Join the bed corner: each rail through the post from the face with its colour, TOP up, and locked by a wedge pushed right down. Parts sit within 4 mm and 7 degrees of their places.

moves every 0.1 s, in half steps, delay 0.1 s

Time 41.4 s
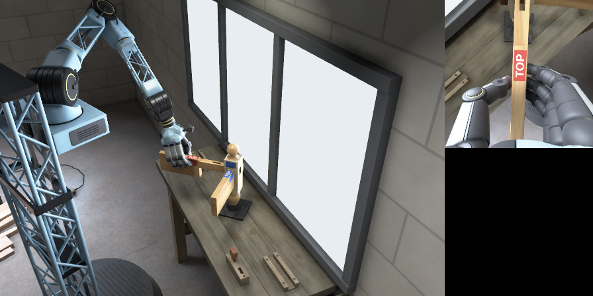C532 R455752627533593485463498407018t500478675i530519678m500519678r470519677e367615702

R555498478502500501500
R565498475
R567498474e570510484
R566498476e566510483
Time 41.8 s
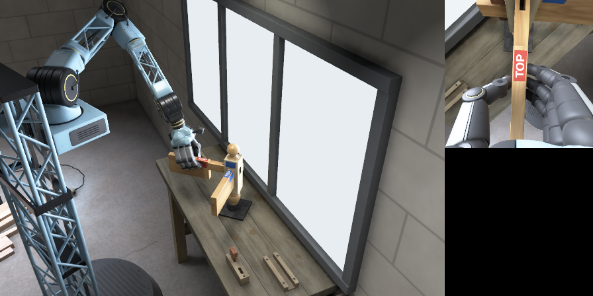C532 R466752623533593485463498407018t500478675i530519678m500519678r470519677e379616700

R565496475500502500500e566506480
R565498475t500526488i500486495m500484494r500487495e564506479
R552498478502500501500e550508484
R534498487e536504487
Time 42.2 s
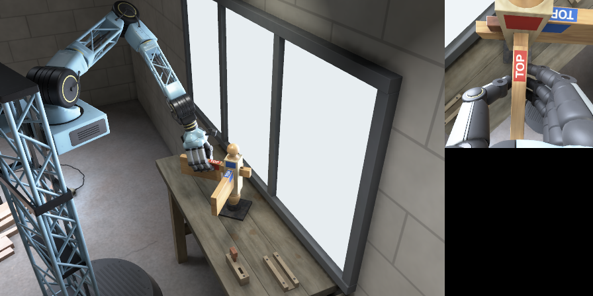C532 R479752618532593485462498407018t500478675i530519678m500519678r470519677e392618697

R522500493
hold
R504498498
hold
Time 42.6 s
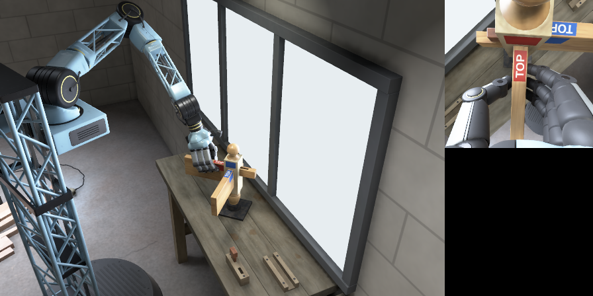C532 R483752616532594486462499407018t500478675i530519678m500519678r470519677e397618695

hold
Rt500487500i500509500m500509500r500510501
Rt500484500i500508499m500508499r500515503
Rt500484499i500507498m500507498r500517504
R500502500t500489500i500510500m500509500r500516502
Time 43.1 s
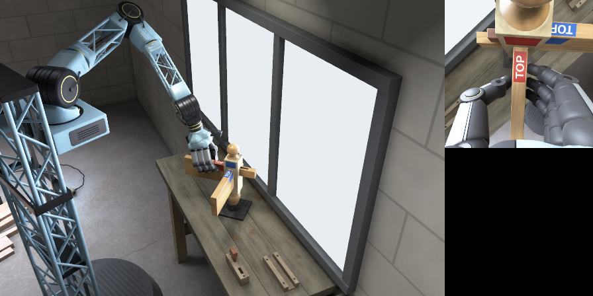C532 R483752616532594486462499407028t500472675i530524677m500523678r470525678e398618695

R499502502t500499501i500513501m500506501r500513500
Rt500504501m500503501r500511499
Rr500511499
Rr500512499
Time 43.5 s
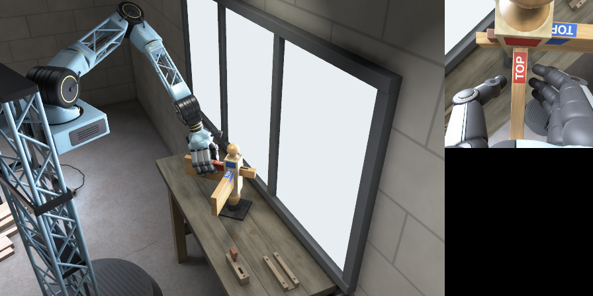C532 R483752616532594486462499407044t500464675i530536677m500531678r470543680e398619695

Rr500512498
hold
Rr500505499
hold
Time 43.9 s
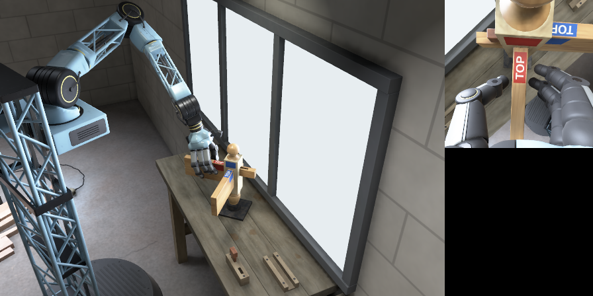C532 R483752616532594486462499407040t500467675i530538678m500530678r470556678e398619695

hold
R500484500
R498466499
R499440492500502500500e495442487
R498428479502506501500e501428478
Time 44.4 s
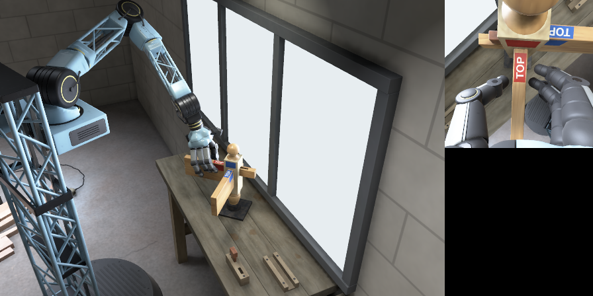C532 R483749616532594486463499407040t500467675i530538678m500530678r470558678e397615694

R497432449504514505500e528426464
R496448416505522511500e559436451
R497462397508526513500e583452442
R499470391508526513500e591466437
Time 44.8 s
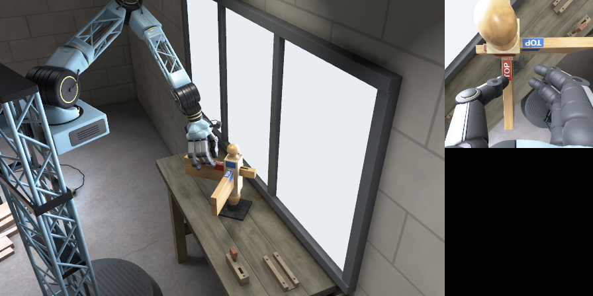C532 R482736607528595485455499411040t500467675i530538678m500530678r470558678e402602688

R503478389508526513500e596476431
R510482389510526514500e599486426
R520490389511526513500e603502421
R526498391511524513500e605514418
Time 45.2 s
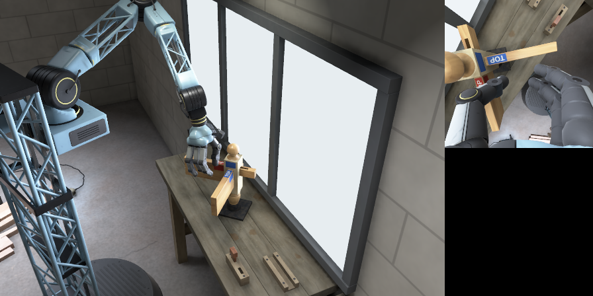C532 R483731585517598487439500421040t500467675i530538678m500530678r470558678e421596674

R534510394510524510500e604524412
R540520396510524510500e602532406
R539534400510522510500e597544405
R537544403511522508500e591552403
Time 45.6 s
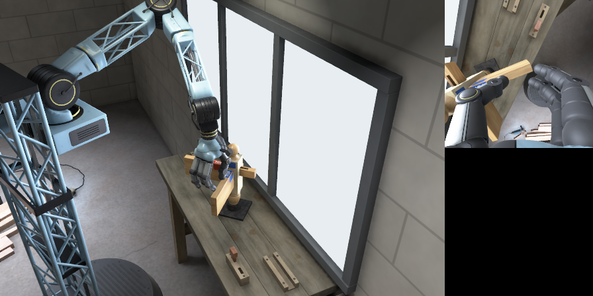C532 R489732563508599493426501432040t500467675i530538678m500530678r470558678e442600656

R534556411511520505500e583560404
R532566414509520504500
R531572419509520504500
R529576422509520504500
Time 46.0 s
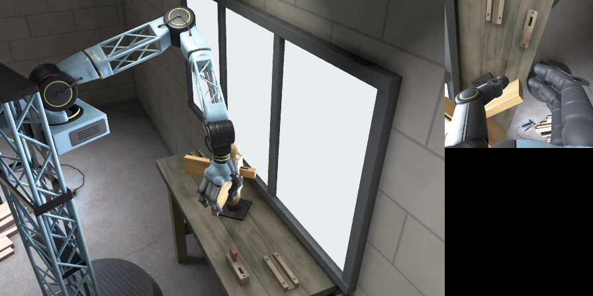C532 R496743544502600499417501444040t500467675i530538678m500530678r470558678e460612636

R529576422509518504500e551572404
R525578427508518503500e542574410
R521574439506516502500e532568420
R515568454506512499500e523556433
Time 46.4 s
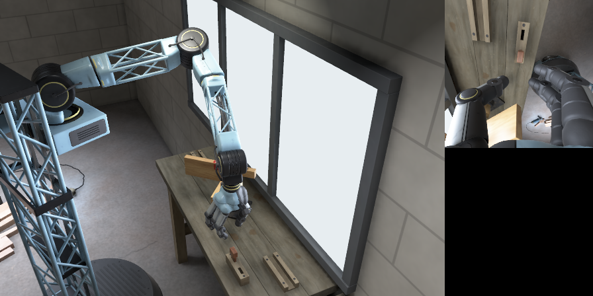C532 R502759528498600506410501456040t500467675i530538678m500530678r470558678e471627616

R509554474
R501540491
R502520501
hold
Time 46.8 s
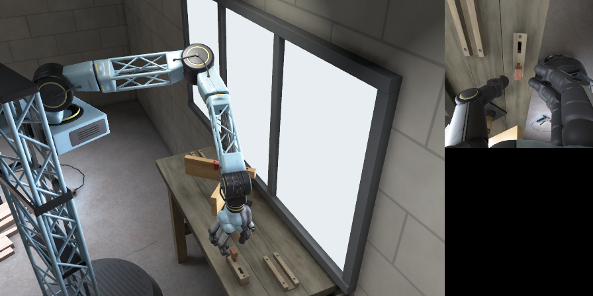C532 R504770522498600509408502460040t500467675i530538678m500530678r470558678e474636606

hold
hold
hold
R499514502
R499528502
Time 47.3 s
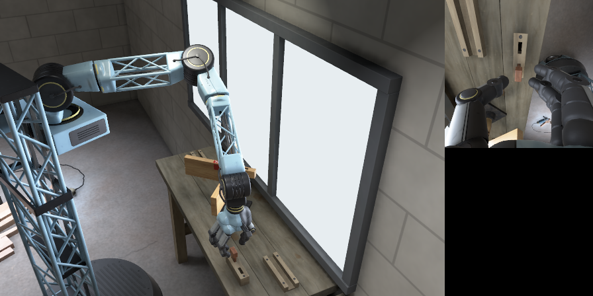C532 R504771522498600509408502460040t500467675i530538678m500530678r470558678e474636606

R500540503e503534492
R502542501500502500500
R500540503
R502528501
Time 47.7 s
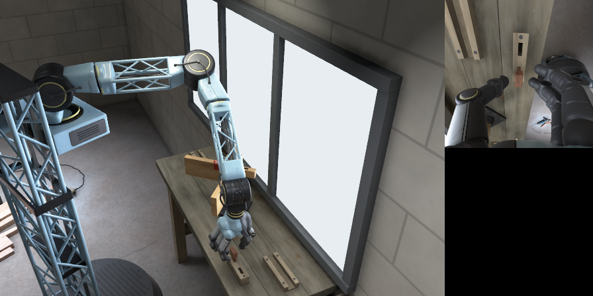C532 R504778522498600509408502461040t500467675i530538678m500530678r470558678e474642605

R500514500
R500504500
hold
hold
Rt500514501m500491501
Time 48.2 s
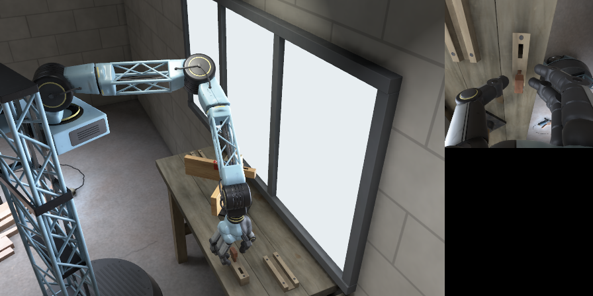C532 R504782522498600509408502461040t500467675i530538678m500530678r470558678e475644604

Rm500484495
Rt500512500m500484495
Rm500484494
Rt500504499m500486494
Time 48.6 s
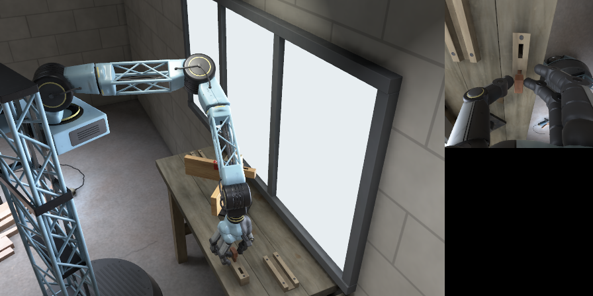C532 R504782522499600509408502461016t500478676i530538678m500517675r470558678e475644604

Rt500506499m500485493
Rt500509498m500485493
Rt500512497m500485493
Rt500514496
Rt500516495
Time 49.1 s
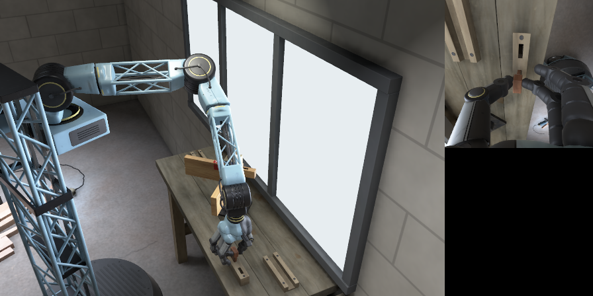C532 R505782522499600509408502461013t500479677i530538678m500514674r470558678e475644604

Rt500517494
hold
hold
R500484500
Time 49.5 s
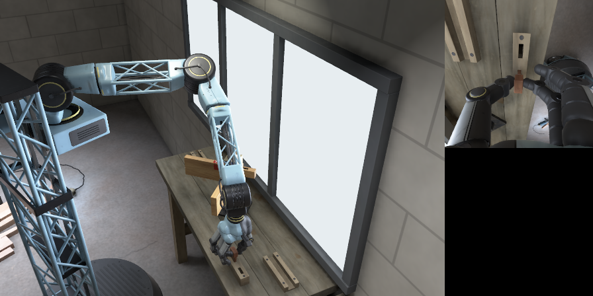C532 R505782522499600509408502461012t500481677i530538678m500516674r470558678e475644604

R499464502
R503438510500498500500e496464519
R507422522500494500500e491450533
R516420546499486502500e484446553
